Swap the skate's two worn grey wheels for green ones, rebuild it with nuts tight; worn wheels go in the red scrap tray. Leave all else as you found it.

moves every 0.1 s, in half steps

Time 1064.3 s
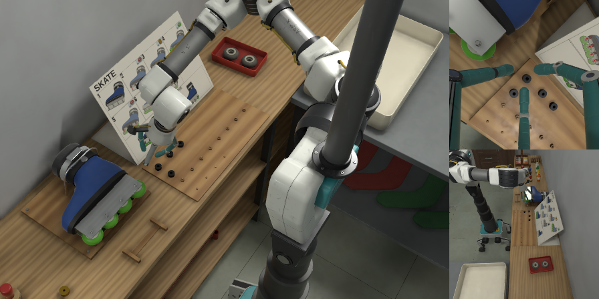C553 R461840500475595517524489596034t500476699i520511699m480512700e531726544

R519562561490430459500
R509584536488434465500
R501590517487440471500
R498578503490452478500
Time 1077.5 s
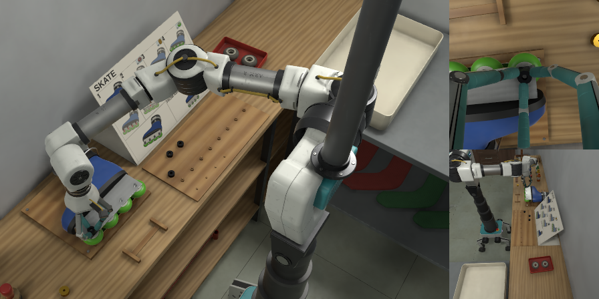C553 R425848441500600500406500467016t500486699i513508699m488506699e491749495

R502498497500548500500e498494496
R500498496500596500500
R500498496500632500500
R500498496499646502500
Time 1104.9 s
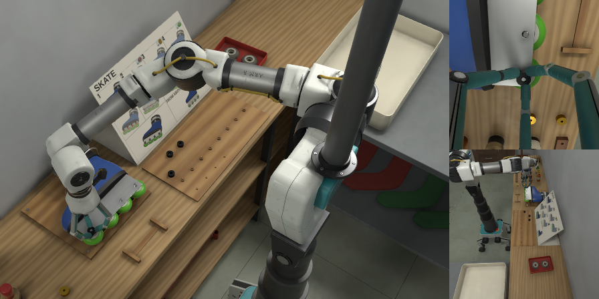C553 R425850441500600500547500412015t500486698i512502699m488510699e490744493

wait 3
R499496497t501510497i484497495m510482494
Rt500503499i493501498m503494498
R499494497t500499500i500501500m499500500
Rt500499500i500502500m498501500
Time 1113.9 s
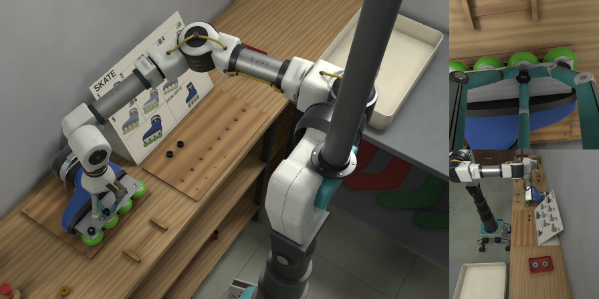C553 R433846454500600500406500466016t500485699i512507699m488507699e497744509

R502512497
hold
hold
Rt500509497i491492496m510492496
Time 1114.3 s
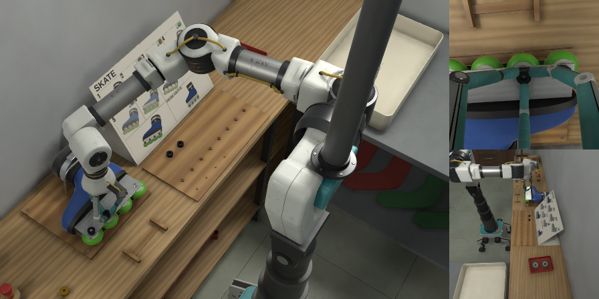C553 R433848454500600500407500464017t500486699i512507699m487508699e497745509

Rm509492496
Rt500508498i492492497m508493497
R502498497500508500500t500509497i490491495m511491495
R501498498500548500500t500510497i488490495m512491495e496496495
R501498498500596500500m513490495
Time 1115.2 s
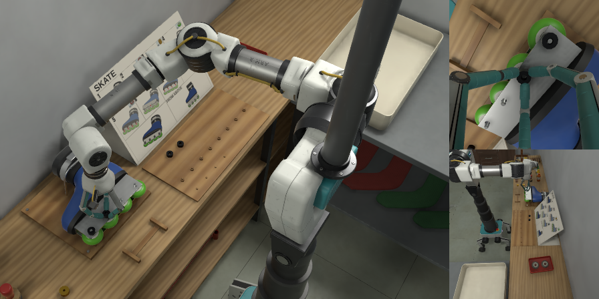C553 R433848454500600500419500559016t500486699i513506699m488508699e496744508

R501498498500648500500
R501498498500648500500
R501498498500648500500t500511496i486492494m510489495
R501498498500648500500e495486492
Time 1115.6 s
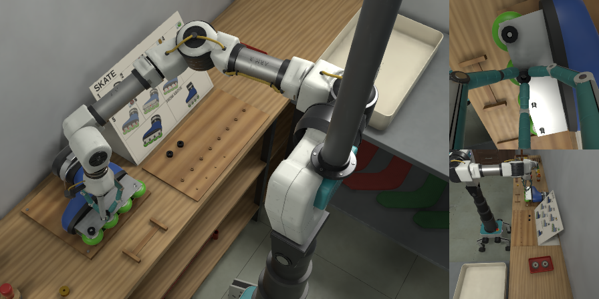C553 R433848454500600500495500600016t500485699i513506699m488507699e496742508

R501498498500648500500
R502498497500648500500
R502498497500648500500i487493495
R502498497500648500500
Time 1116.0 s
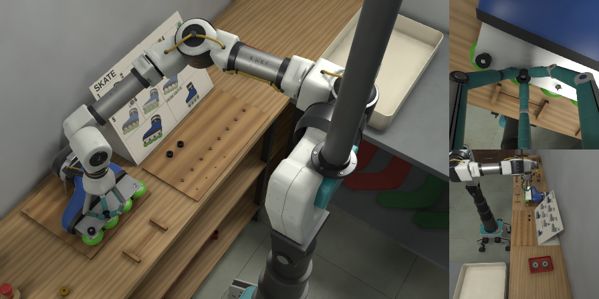C553 R433848454500600500575501567016t500485699i512507699m488507699e496739507

R502498497500648500500
R502498497500650500500
R502498497500650500500e497486493
R501498498500648500500
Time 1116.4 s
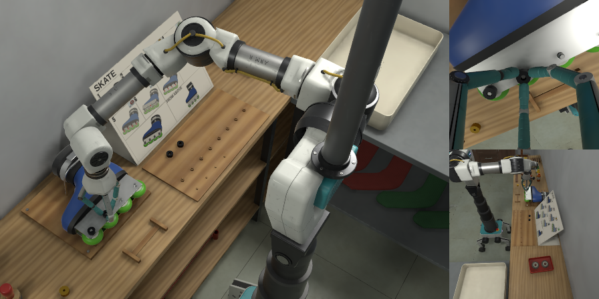C553 R433848454499600500599501483016t500485699i512507699m487507699e495737506

R502498497501648498500
R502498497501648498500
R499498497500650500500
R501498498500648500500i489492495e496478488
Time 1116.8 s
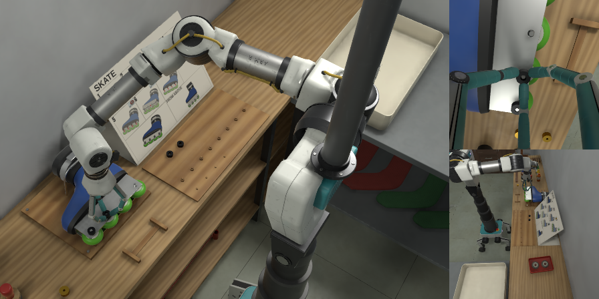C553 R433848454500600500549500413016t500485699i512507699m487507699e494734505

R501498498500648500500
R499498497500648500500t500509497i492494496m509492496
R499498497500650500500t500503499i497498499m503497499
R501498498500634500500t500499500i500501500m499500500
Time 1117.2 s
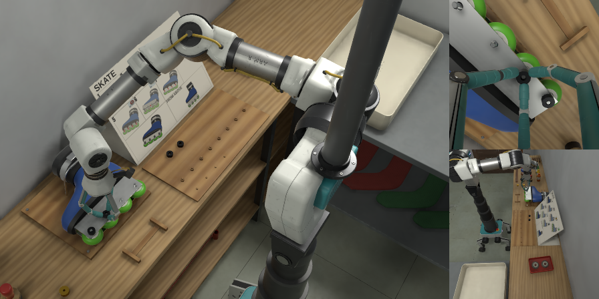C553 R433848454500600500463500407017t500485699i513507699m487508699e493730502

R501498498500550500500t500499500i501501500m499500500
R501498498500454500500t500498500i501501500m498500500
R501498498500384500500t500497500i502501500m498500500
R501498498500358500500
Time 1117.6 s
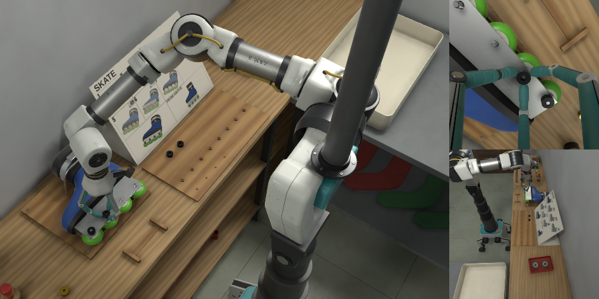C553 R433848454500600500486500401023t500482699i515509699m484509700e494731502

R501498498500352500500i502501500m498501500
R501498498500352500500i502501500
R499498497500352500500t500499500
R499498497502352501500e503518507
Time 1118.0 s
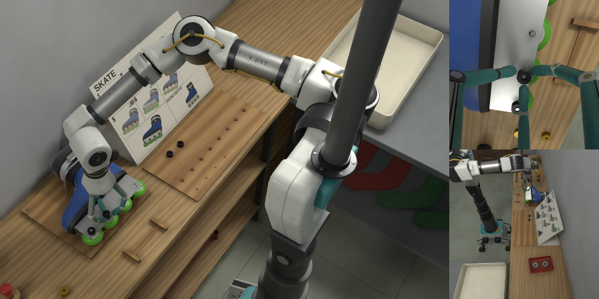C553 R433848454500600499568499427026t500480699i517510699m483509700e495735505

R502500497502352501500
R502498497502352501500
R502496497500352500500m500501500
R501498498500350500500e501512503
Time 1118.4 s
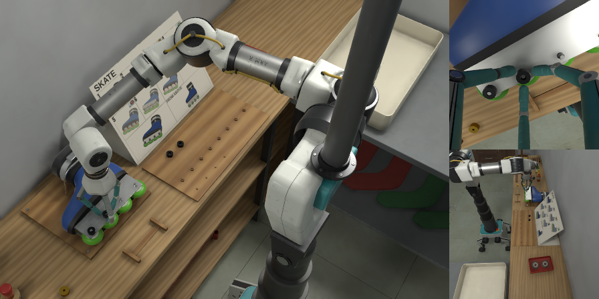C553 R433848454500600500600500507027t500480699i517510699m483510700e495737506

R499498497500350500500
R499500497500352500500
R500500496500352500500
R501498498500352500500
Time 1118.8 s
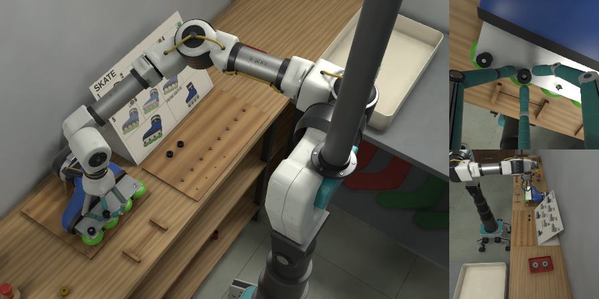C553 R433848454500600500557500582027t500480699i517510699m483510700e495739507

R501498498501352503500
R501498498499352502500
R501498498500352500500
R501498498500352500500
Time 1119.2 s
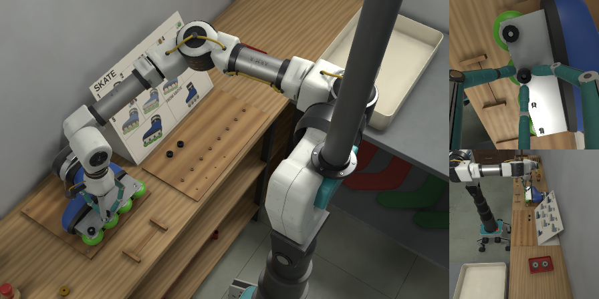C553 R433848454500600500472500596027t500480699i517510699m483510700e496742508

R500498496502352501500
R500498496502352501500e502506501
R500498496502350501500
R499498497500350500500t500502500i498499500m502498500
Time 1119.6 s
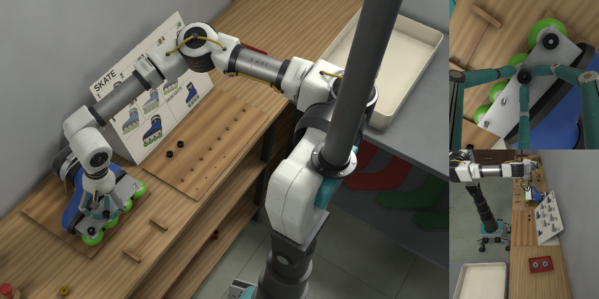C553 R433848454499600500408500538027t500480699i517510699m483510700e496743508

R501498498500352500500t500504500i496498500m504497500
R501498498500360500500t500504500i496498500m504497500
R501498498500402500500t500504500i496498500m505498500
R502498497500448500500t500504500i500499500m501500500
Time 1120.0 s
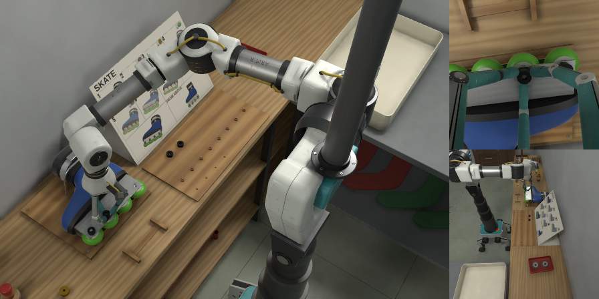C553 R433848454500600499406500466019t500485700i513509700m486508700e497745509

Rt500501500i500499500m502500499
Rt500504498i494495497m507496497
Rt500507497i488492495m513492495
R499498497503508499500t500510496i485491494m516490494
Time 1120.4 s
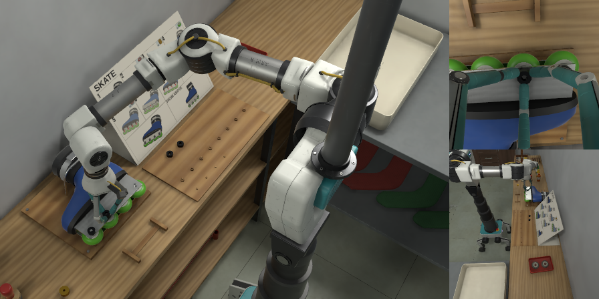C553 R433848454500600499407500463017t500486699i513508699m487507699e497745509

R501498498501550498500m515491494e498496496
R501498498500598500500
R502498497500632500500
R502498497500644500500i486493495m513490495
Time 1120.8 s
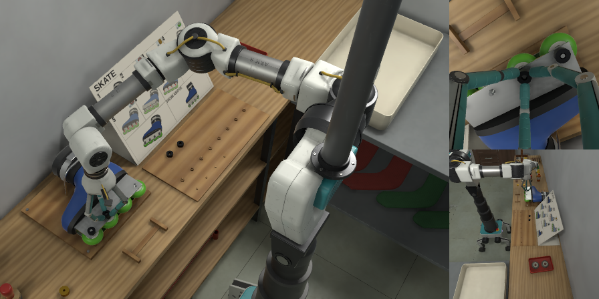C553 R433848454500600500402500518016t500486698i513508699m488508699e497744509

R502498497500648500500e498492496
R501498498500648500500
R501498498500648500500
R501498498500648500500i485493495m512489495
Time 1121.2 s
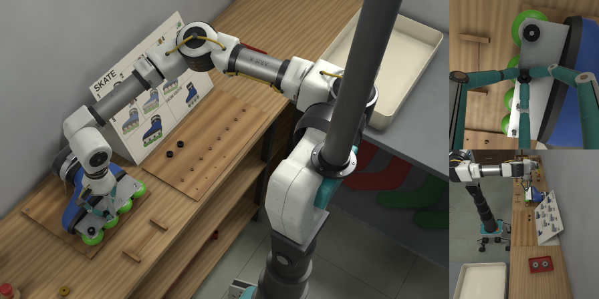C553 R433848454500600500452500588016t500486698i513508699m488508699e496743508

R501498498500650500500e498490496
R502498497500650500500
R502498497500650500500
R502498497500648500500
